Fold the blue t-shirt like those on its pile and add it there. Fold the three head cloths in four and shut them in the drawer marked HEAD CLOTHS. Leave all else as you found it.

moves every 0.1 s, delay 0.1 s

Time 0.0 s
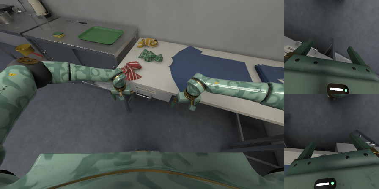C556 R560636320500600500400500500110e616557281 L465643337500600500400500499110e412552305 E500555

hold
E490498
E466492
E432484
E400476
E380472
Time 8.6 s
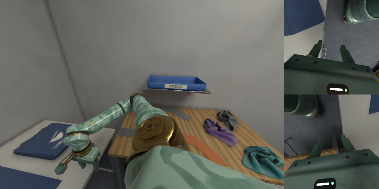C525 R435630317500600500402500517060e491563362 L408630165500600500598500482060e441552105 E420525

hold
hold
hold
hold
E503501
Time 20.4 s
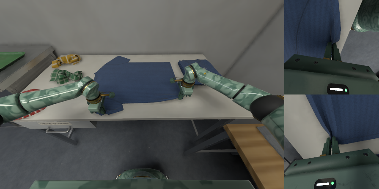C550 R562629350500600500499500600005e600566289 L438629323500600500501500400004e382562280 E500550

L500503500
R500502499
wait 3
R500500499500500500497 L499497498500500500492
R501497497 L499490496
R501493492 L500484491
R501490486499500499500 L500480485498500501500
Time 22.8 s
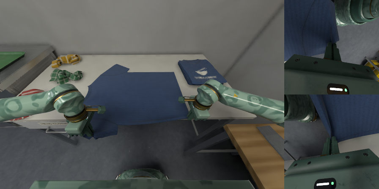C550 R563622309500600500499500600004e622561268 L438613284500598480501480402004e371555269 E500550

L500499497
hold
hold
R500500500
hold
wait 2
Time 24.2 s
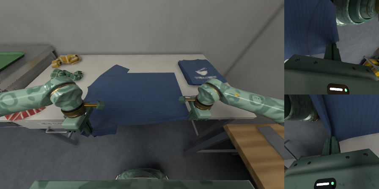C550 R563620309500600497499503600004e621561269 L438605288500598480501480402004e372552271 E500550

R500493505497500500500 L500477524
R500494505496500500500 L500479525499500500500
R500494505496500500500 L500481526
R500495505496500500500 L499483527
R499495505496500500500 L499484528
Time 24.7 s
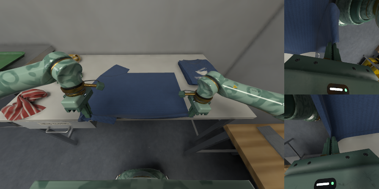C550 R563617312499599490499510599004e619559273 L438594302500598478501478402004e376546278 E500550

R500496504497500500500 L500488523
R500497503498500499500 L500492517
R500498501 L500496508
hold
hold
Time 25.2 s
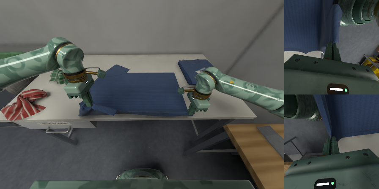C550 R563616314500599487499513599004e618559275 L438591310500598479501479402004e379543282 E500550

hold
L500500500
hold
B502500500
B505500500
B510500500
B514500500
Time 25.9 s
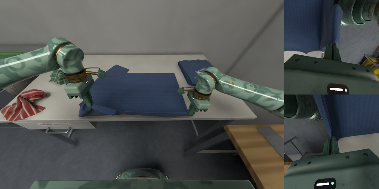C550 R563616314500599487499513599004e618559275 L438591310500598479501479402004e379543282 E500550

B518500500
B521500500
B523500500
B524500500
B524500500
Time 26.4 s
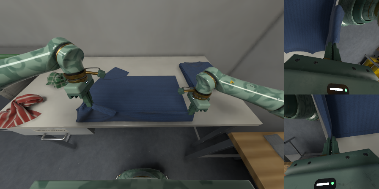C550 R563616314500599487499513599004e618559275 L438591310500598479501479402004e379543282 E500550

B523500500
B521500500
B518500500
B515500500
B510500500
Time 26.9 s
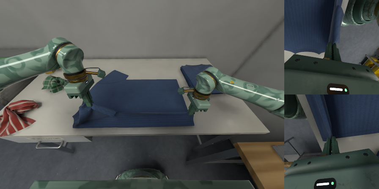C550 R563616314500599487499513599004e618559275 L438591310500598479501479402004e379543281 E500550

B505500500
hold
hold
hold
hold
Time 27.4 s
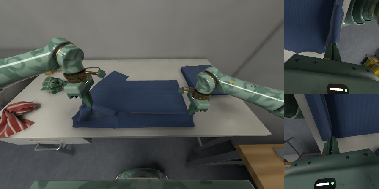C550 R563616314500599487499513599004e618559275 L438591310500598479501479402004e379543282 E500550

hold
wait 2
R500500501498500500500 L500502506
R500502501497500500500 L499504514499500500500
R500504502495500500500 L499508522498500500500
R500504503493500500500 L499512528
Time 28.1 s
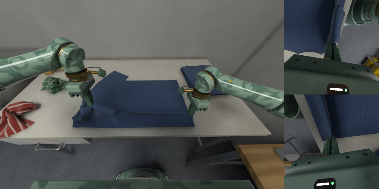C550 R563617314500599484499516599004e617559276 L438592314500597477501477403004e381543284 E500550

R500504504492500500500 L499515529499500500500
R499505504492500500500 L499517528498500500500
R499505504492500500500 L499519527498500500500
R500505504492500500500 L500521526498500500500
R500505504492500500500 L500523523497500500500
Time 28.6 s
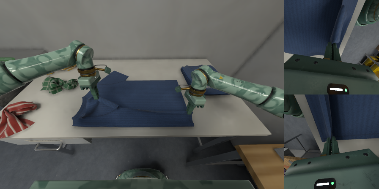C550 R562619316500595469499531595004e611559282 L438601329501596473501473404004e390546292 E500550

R500505503493500499500 L500524521497500500500
R500505503493500499500 L499526519497500500500
R500506503493500500500 L500528517497500500500
R500506503493500500500 L500531513498501500500
R500507501494500500500 L500531509499501500500
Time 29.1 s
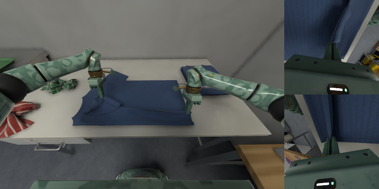C550 R562623318500590456499544590004e606560287 L438615340501594467501466406004e401552298 E500550

R499506500495500500500 L500526505
R500505500496500500500 L500519502
L500510500
L500503500
hold
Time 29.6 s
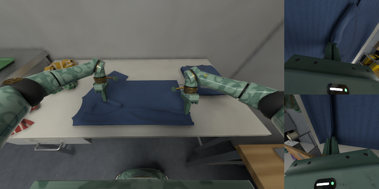C550 R562625319500587450499550587004e603561289 L437625342501594466501466406004e405556298 E500550

hold
R500500499
R500500500500500500536 L500499500500500500537
R500498504502499500500 L500499504501499501500
R500497509505499500500 L501498509503499501500
R500496515509500500500 L501497516506500500500
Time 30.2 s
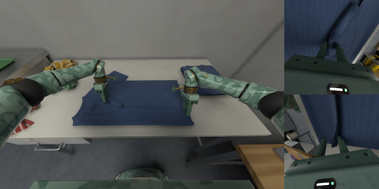C550 R562625320501588452499548588040e603560289 L438625344500594467502467406041e406556299 E500550

R500496520511500500500 L500496521509500500500
R499497522512500500500 L499495524512500500500
R499497522512500500500 L499495523513500500500
R500494522512500500500 L500493518512500500500
R500491521513500500500 L500490511511500500500e489501495
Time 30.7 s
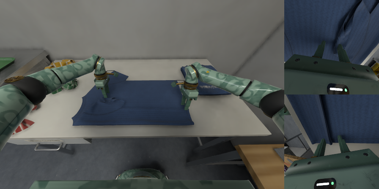C550 R562623331501595470499530595040e603559289 L438623355500599485501485401041e406555299 E500550

R500488519512500500500 L500486506510500500500
R499484516510500500500 L500484504508500500500
R500482514509500500500 L500482503506500500500
R500481512509500501500 L500481502506500500500
R500480510508500500500 L500479501506500500500
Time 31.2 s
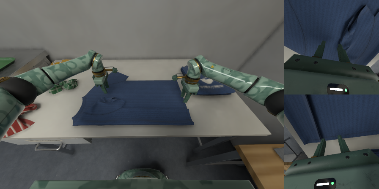C550 R562616340501599489499511599040e606556288 L438615358500600500501500400041e399553296 E500550

R500479508507500500500e504495498 L499479501505500500500
R500482505505500500500 L500483501504500500500
R500488502504500500500 L500488501
R500493501 L500494500501500500500
hold
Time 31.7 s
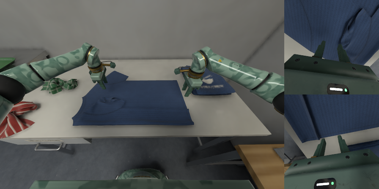C550 R562607344500600500499500600040e607554288 L437607359500600508501508400041e396550295 E500550

L500499499
hold
L500499498
L500500494
L500500489499500500500
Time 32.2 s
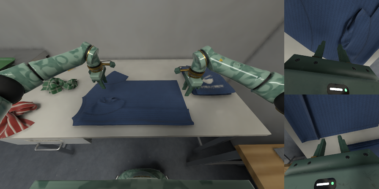C550 R562607344500600500499500600040e607554288 L438607358500600508501508400041e395550295 E500550

L500501482498500500500
L501502477498500500500
L501504475498500500500
L501506475497500500500
L501507476497500500500
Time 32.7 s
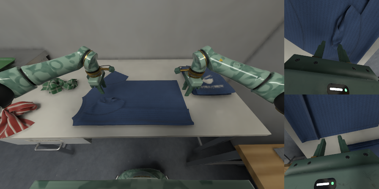C550 R562607344500600500499500600040e607554288 L438609347500600505501505400041e390551291 E500550

L501508476497500500500
L501510477497500500500
L500513478497500500500
L500515480
L500517482
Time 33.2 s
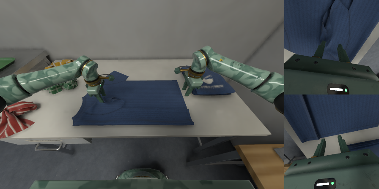C550 R562607344500600500499500600040e607554288 L438615335500600500501500400041e385554286 E500550

L500518485
L501520488
L500521497
L500519506
L500512515e509509506
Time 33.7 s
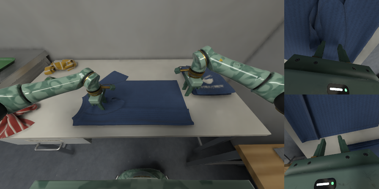C550 R562607344501600500499500600040e607554288 L438626332500600500501500400041e385559285 E500550

L500504521e512505509
L500500524e513501510
L500498524e514499511
L500499524
L500499525
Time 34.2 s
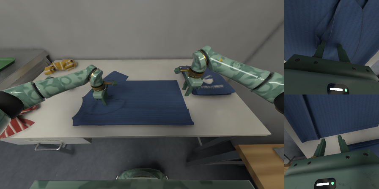C550 R562607344501600500499500600040e607554288 L438627344500600500501500400041e392560290 E500550

L499499525502500500500
L499499524
L500499524502500500500
L500497524503500500500
L500490520505500500500
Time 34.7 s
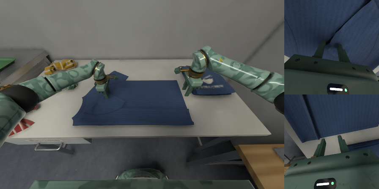C550 R562607344501600500499500600040e607554288 L438627357500600502501502400041e401559296 E500550

L500483515507500500500
L500478509507500500500
L500476505506500500500
L500480503504500500500
L499485501502500500500
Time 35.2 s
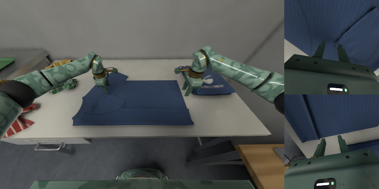C550 R562607344500600500499500600040e607554288 L438616363500599513501513401041e399555296 E500550

L500492500501500500500
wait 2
R500499500
L500499499
R500498499e502503501 Le498504501
Re503505502 Le496506502
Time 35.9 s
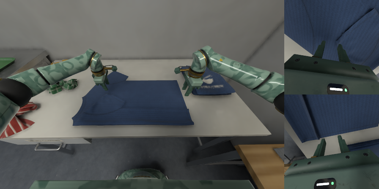C550 R562607344500600500499500600040e607554288 L438614363500599514501514401041e398554296 E500550

R500499500e503506503 L499499500e495507503
Re503506504 L500497500e495506503
Re504508504 Le495508504
Re504510504 Le494509505
Re505510505 Le494510505
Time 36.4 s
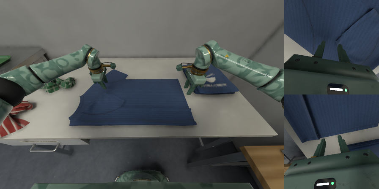C550 R562599340500600500499500600040e609551287 L438606359500599514501514401041e395551294 E500550

R500498500e504510506 Le494510505
Re504510506 L500498500e494510506
Re504511506 Le494511506
Re504512506 Le495511506
R500500499e503511506 Le495510506
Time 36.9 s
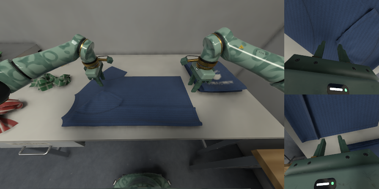C550 R562587335500600500499500600040e612545284 L438595354500599514501514401041e391545291 E500550

R500500499e503510506 L500500499e495510506
Re502509506 Le496510505
Re502508505 Le497508505
R500500500e501506504 Le498506504
Re501505503 L500501499e499506503
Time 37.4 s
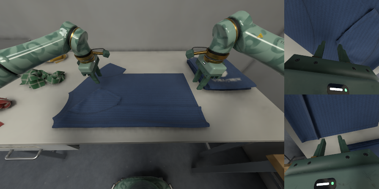C550 R562577330500600500499500600040e613540281 L438585348500599514501514401041e389540288 E500550

Le499504502
hold
hold
hold
hold
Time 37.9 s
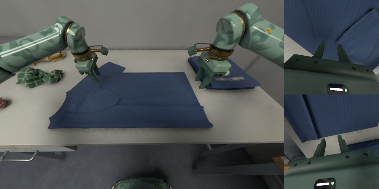C550 R562575328500600500499500600040e613538281 L438583347500599514501514401041e389539288 E500550

B503500497
B506500493
R501501500 L500500501 B509500490
B511499487
B513499484
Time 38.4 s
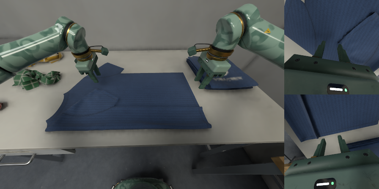C550 R562576328500600500499500600040e614538281 L438583347500599514501514401041e390539289 E500550

B515500482
B517500480
B519499479
B519499478
B519499477
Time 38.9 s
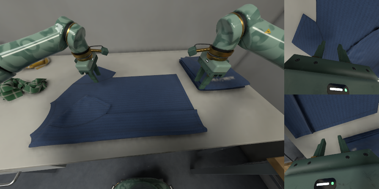C550 R562576328500600500499500600040e614538281 L438583347500599514501514401041e390539290 E500550

B519499478
B518499480
B516499482
B514500484
B511500486
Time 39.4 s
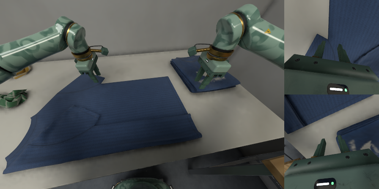C550 R562576328500600500499500600040e613538281 L438583347500599514501514401041e390539289 E500550

B508499489
B506499493
R500499499
hold
hold
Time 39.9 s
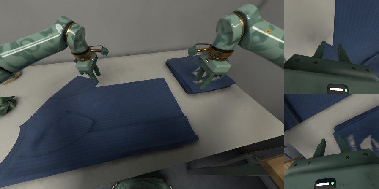C550 R562576328500600500499500600040e613538281 L438583347500599514501514401041e389539288 E500550

hold
hold
hold
hold
R493499505500499500500 L491499500499499500500
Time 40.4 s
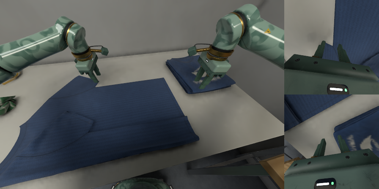C550 R562576328500600500499500600040e613538281 L438583347500599514501514401041e389539288 E500550

R484500511500498500500 L480499501499498500500
R474501518500496500500 L468500503498496500500
R468501523500495500500 L461501504497495500500
R465502526501495500500 L459501506496495499500
R465503527501494500500 L459500508496494499500
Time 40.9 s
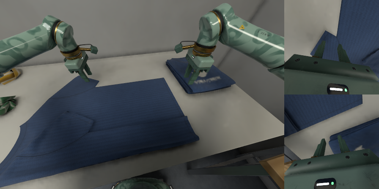C550 R549576339501600500492501600040e600537291 L421583349500600509508509401041e384538283 E500550

R467505528501493501500 L462500511496493500500
R468507529501493501500 L465501514495493500500
R470510531501494500500 L470503519496494500500
R473513531501495500500 L475506524497495501500
R479522528 L481514525498497501500
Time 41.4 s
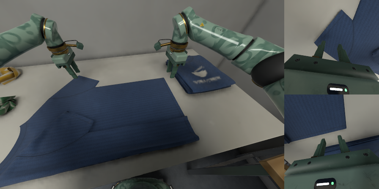C550 R532581355501600499481501598040e579537301 L404585358500600501520500402041e389536288 E500550

R484530523501498501500 L488520524
R489529516 L493520519
R493521510 L497515514
R497511505 L499508507
L501503502
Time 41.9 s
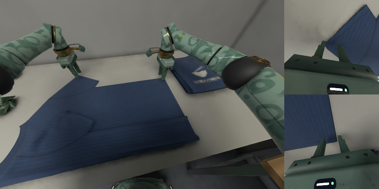C550 R527593363500600499479501598040e567542303 L400593367500600500521499402041e401539295 E500550

hold
hold
hold
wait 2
L501498500
hold
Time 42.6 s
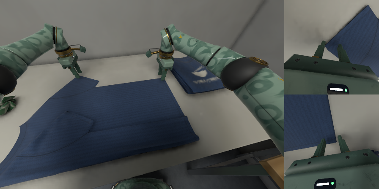C550 R527593363500600500479500598040e567543303 L400593368500600500521500402041e401539295 E500550

hold
hold
R500503499 L498503499
R500509499 L495509498
R500512499 L494512498
R500510500 L497511499
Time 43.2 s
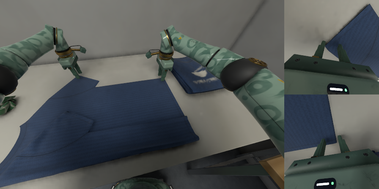C550 R527596363500600500479500598040e567544303 L399596367500600500521500402041e401541295 E500550

R500507500 L499507499
R500505499 L500504499
hold
L500503500
R500503500
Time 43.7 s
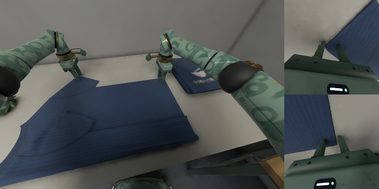C550 R527598363500600500479500598039e567545303 L398598368500600500521500402040e401542295 E500550

hold
hold
L500502500
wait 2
R500503499500501500497 L500502500500500500497
R500502499
R500502500501500500497
L500502500500500500497
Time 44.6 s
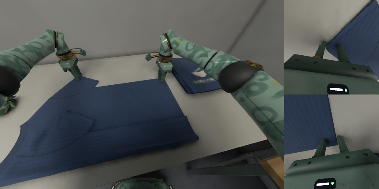C550 R527598363500600500479500598034e567545303 L398598367500600500521500402038e401542295 E500550

R500502500500500500497
R500503500 L500503500500500500497
R500503500500500500497
L500503500501500500497
R500503501501500500497
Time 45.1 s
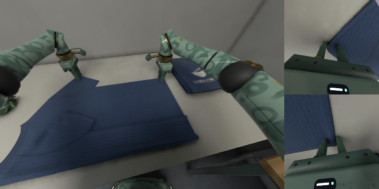C550 R527598363500600500479500598029e567545303 L398598367500600500521500402029e401542295 E500550

L500502501500500500497
R500503501500500500497 L500503501
L500503501500500500497
R500503500500500500497
L500502500500500501497
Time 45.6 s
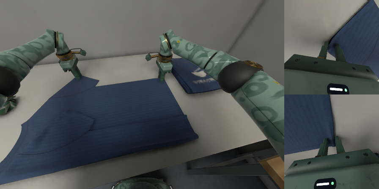C550 R527598363500600500479500598020e567545303 L398598367500600500521500402024e401542296 E500550

R500503500500500500497
L500503501500500500497
R501503501501500500497
L500503500501500500497
R500503501500500500497
